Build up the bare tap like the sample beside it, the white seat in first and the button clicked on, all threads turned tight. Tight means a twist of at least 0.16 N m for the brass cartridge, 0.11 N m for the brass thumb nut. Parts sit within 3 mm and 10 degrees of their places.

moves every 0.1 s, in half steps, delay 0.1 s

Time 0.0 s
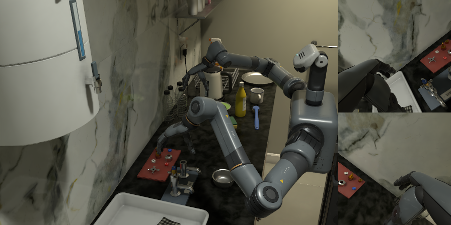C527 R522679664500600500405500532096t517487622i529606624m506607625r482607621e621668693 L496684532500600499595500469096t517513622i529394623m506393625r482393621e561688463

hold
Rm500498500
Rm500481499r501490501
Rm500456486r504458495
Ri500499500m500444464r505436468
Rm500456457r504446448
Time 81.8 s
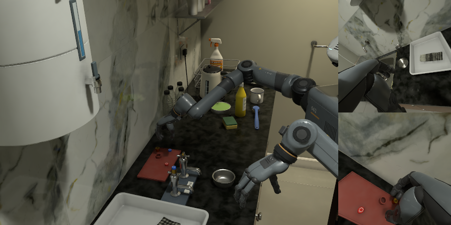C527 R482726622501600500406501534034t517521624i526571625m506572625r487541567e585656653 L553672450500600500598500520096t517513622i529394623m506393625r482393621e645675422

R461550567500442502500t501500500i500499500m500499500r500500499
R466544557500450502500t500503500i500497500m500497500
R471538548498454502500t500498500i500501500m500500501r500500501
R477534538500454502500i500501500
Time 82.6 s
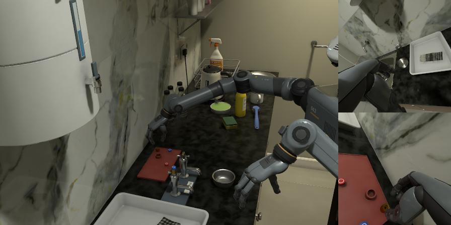C527 R471741640500600499404500471031t517523623i526571624m506570625r487540566e580668648 L553672450500600499598500520096t517513622i529394623m506393625r482393621e645675422

hold
hold
R498526500
R498550502502500498500
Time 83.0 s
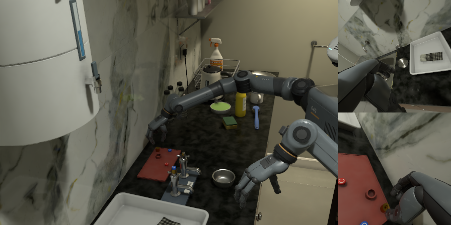C527 R471741641500600500404500472031t517523623i526571624m506571625r487540566e580667648 L553672450500600500598500520096t517513622i529394623m506393625r482393621e645675422

R498550502e488522479
R498536500e493516484
R500524500e495514490
R502516500e498508494
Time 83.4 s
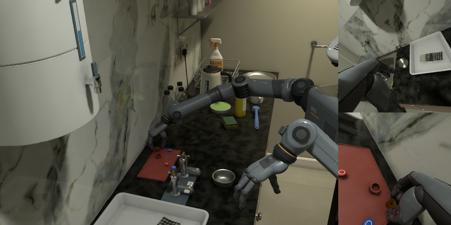C527 R471751641501600500404501472031t517523623i526571624m506571625r487540566e577672644 L553672450500600500598500520096t517513622i529394623m506393625r482393621e645675422

hold
R500500500
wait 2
Rt500505500i500495500m500495500
Rt500510500i499490500
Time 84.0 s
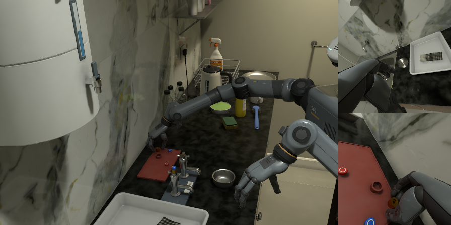C527 R471752641501600500404501472031t517523623i526571624m506571625r487540566e577673644 L553672450500600500598500520096t517513622i529394623m506393625r482393621e645675422

Rm500495500
Rt500503500i500495500m500495500
Rt500497500i500499500m500495500
Rt500501499i500498499m500499499
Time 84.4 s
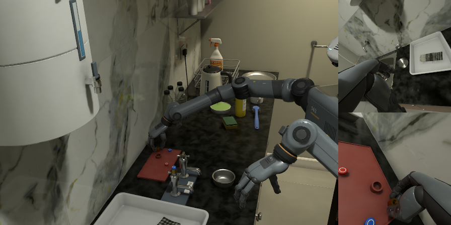C527 R471752641501600500404501472017t517530623i525563625m506564625r487540566e577673644 L553672450500600500598500520096t517513622i529394623m506393625r482393621e645675422

Rt500506499i500496499m500499499r500500498
Rt500506499i500497499r500500497
R502496496500496500500t500504500
R505488492500486500500i500497499r500500497
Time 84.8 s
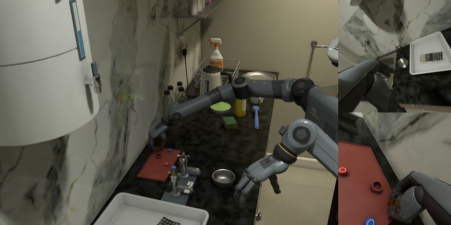C527 R471752641501600500404501471016t517530623i525562624m506563624r487541564e577673644 L553672450500600500598500520096t517513622i529394623m506393625r482393621e645675422

R509478483500478500500t501505499m500498499r500500497
R514470475500474500500
R523460460500468500500t501507498i500496499m500497499r500500497
R532448446498458500500
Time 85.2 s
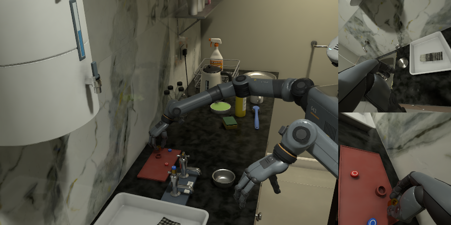C527 R473747636501600501411501455015t517530623i525561624m506563624r487541561e578672645 L553672450500600500598500520096t517513622i529394623m506393625r482393621e645675422

R537438435498452500500i500495499m500497499r500501497
R541438429500452500500t501508498m500496499e509470515
R541440427500452500500t502509498i500494499r500501498e507468510
R541440427500450498500r500501498
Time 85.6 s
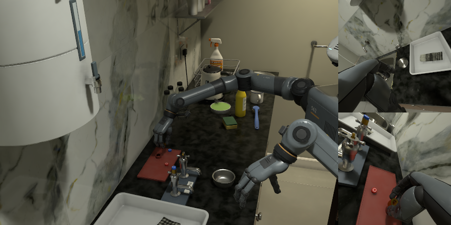C527 R481735622500600501432501427014t517531623i525561625m506562624r487541558e582666650 L553672450500600499598500520096t517513622i529394623m506393625r482393621e645675422

R543442425498450498500
R544444423498450498500r500501499
R543448425500448498500
R544450421500446498500
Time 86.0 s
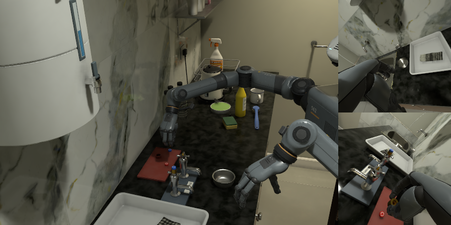C527 R491722605500600500464500407014t517531623i525561625m506562624r486542556e582662651 L553672450500600500598500520096t517513622i529394623m506393625r482393621e645675422

R544460423500446498500
R543472423500446500500e478496472
R534490437500452500500e478500470
R523506458500462498500t500508498i500495498m500497499e478506470
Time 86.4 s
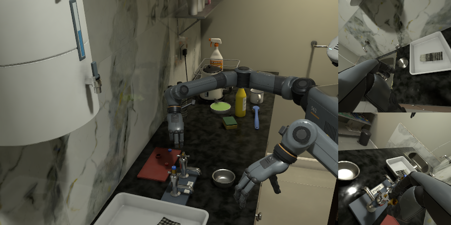C527 R500715589500600501504501400014t517531623i525561625m506562624r486543556e578661646 L553672450500600500598500520096t517513622i529394623m506393625r482393621e645675422

R512516477498476498500t500507498m500498499
R505518490498486498500t500506498i500496498
R502514498500494500500i500496499
R502506500500498500500t501507498
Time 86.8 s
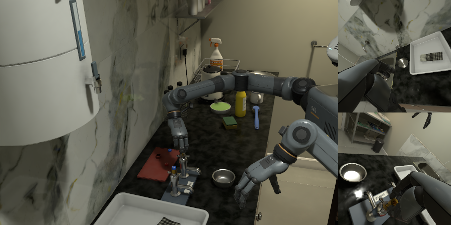C527 R502718584501600500521500402015t516530623i525561624m506562624r486543556e574663641 L553672450500600500598500520096t517513622i529394623m506393625r482393621e645675422

hold
hold
hold
R502500500
R504502498
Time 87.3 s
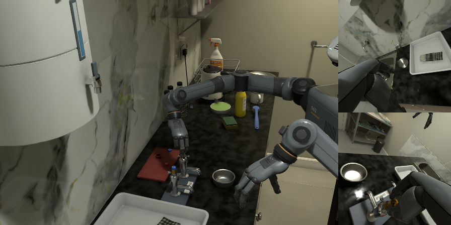C527 R502718584501600500521500402015t516531623i525561625m506562624r486543556e574663641 L553672450500600500598500520096t517513622i529394623m506393625r482393621e645675422

R504504498
R502508500500500502500
R500508500
R500500500
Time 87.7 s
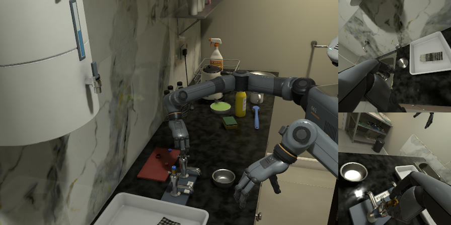C527 R503719584500600500521500402014t516531623i525561625m506563624r486543556e575663642 L553672450500600500598500520096t517513622i529394623m506393625r482393621e645675422

hold
hold
hold
Rt502507498m500497499
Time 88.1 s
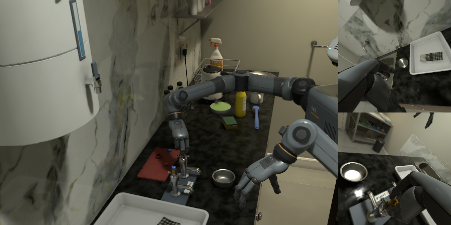C527 R503719584500600500521500402014t516531623i525561625m506563624r486543556e575663642 L553672450500600500598500520096t517513622i529394623m506393625r482393621e645675422

hold
hold
R500498500
R500494500
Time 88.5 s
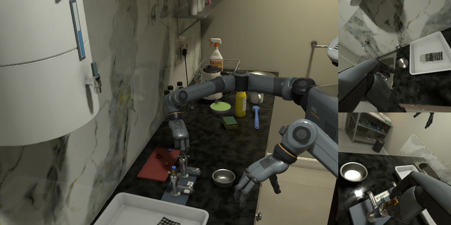C527 R503719584500600500521500402014t517531623i525561625m506562624r486543556e575663642 L553672450500600500598500520096t517513622i529394623m506393625r482393621e645675422

R500494500
hold
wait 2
R500502502
R502506502
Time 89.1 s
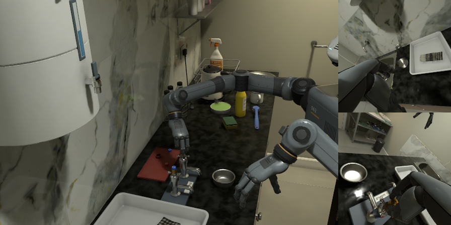C527 R503718584500600500521500402014t517531623i525561625m506562624r486543556e575663642 L553672450500600500598500520096t517513622i529394623m506393625r482393621e645675422

R502510500
R500510500t501506499r500500501
R500508500
R500506500
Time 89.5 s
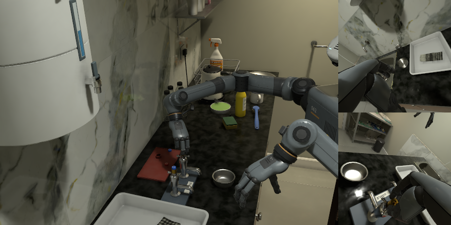C527 R503720584500600500521500402014t517531623i525561625m506562624r486543556e575664642 L553672450500600500598500520096t517513622i529394623m506393625r482393621e645675422

R500504500
R502502500
R502502500
R500502500
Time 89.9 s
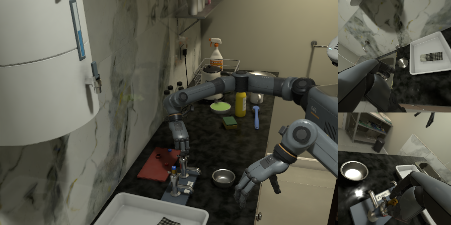C527 R503721584500600500521500402014t517530623i525561625m506562624r486543557e575664642 L553672450500600500598500520096t517513622i529394623m506393625r482393621e645675422

Rt500508498m500498499
Rt500509498i500495498m500497499
R500502500500514498500t501512497i500493498m500496499
R500500498500554498500t502516495i499492497m500494497
R500498498500588500500m500493497
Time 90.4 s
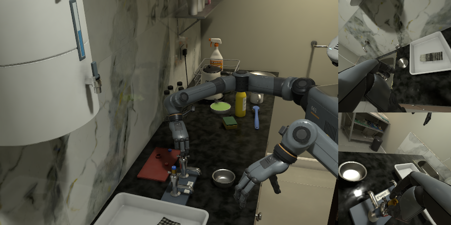C527 R503721584501600500511500401014t517531623i525560624m506562624r486543557e575664643 L553672450500600500598500520096t517513622i529394623m506393625r482393621e645675422

R500498500500594502500t502516495i499492497r500500499e552462558
R500500500500588502500i499491497
R498500498500584500500
R498500498500578500500
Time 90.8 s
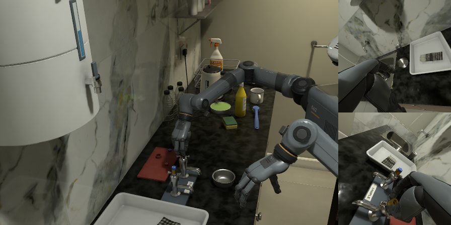C527 R503721584501600501446501416013t517532623i525560624m506562624r486543556e585657654 L554672450500600500598500520096t517513622i529394623m506393625r482393621e645675422

R498500498498576500500
R498500498498582502500e504528506
R498498498500590502500e494546498
R496498500500596500500
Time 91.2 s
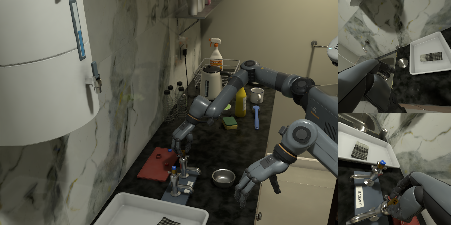C527 R503721583501600500407501462013t517532623i525560624m506562624r486543556e588658657 L553672450500600500598500520096t517513622i529394623m506393625r482393621e645675422

R496500500500602500500
R496498500500606502500
R496498502500608500500t502514496i499492498
R496500502502586500500t501507498i500496499m500497499e453520437
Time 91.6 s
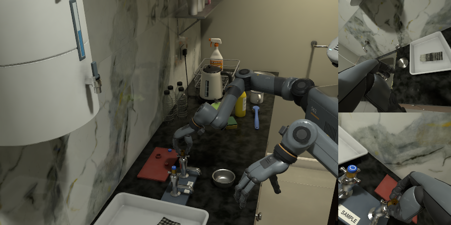C527 R502721583500600499407500537013t517532623i525560624m506562624r486543556e581666650 L553672450500600500598500520096t517513622i529394623m506393625r482393621e645675422

R498500502502552500500t500500499i500501500m500501500
R500498502502524500500t500499500
R500500502500510500500t500499500i500502500m500502500
Rt500499500i500502500m500502500
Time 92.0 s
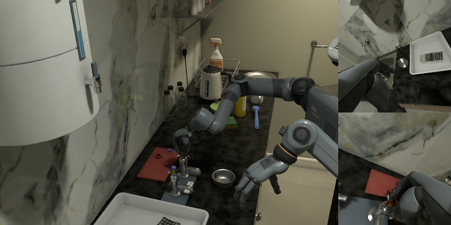C527 R502721583500600500426500567017t516529623i525561625m506564624r486543556e575669641 L553672450500600500598500520096t517513622i529394623m506393625r482393621e645675422

R500500500500502498500t501498500i500504500m500504500
R502500500502472498500t501492500i501510500m500508500r500499504
R506500500500422500500t501491500r500497506e540476559
R508500503500392500500t500494500r500497507
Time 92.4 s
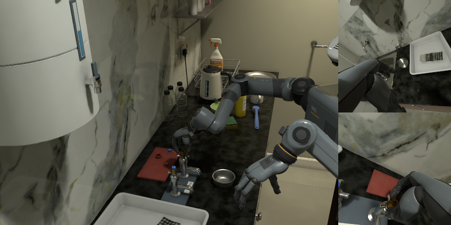C527 R502721583501600500416500555027t517525623i525568625m506569624r487542558e575669642 L553672450500600500598500520096t517513622i529394623m506393625r482393621e645675422

R508498505500384500500t500498500r500499506
R504498504498390500500i500501500r500500505
R500500502498402500500e534462530 Le500498500
R498498500498412500500
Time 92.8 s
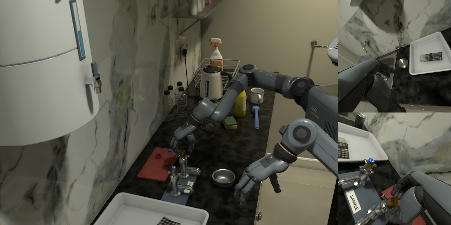C527 R503721584501600501403501475035t517521623i526572625m506572624r487540566e587663656 L554671451500600499598500520096t517513622i529394623m506393625r482393621e645675422

R498498500498416500500
R498498502498420500500
R498498504498422500500
R498498502500418500500
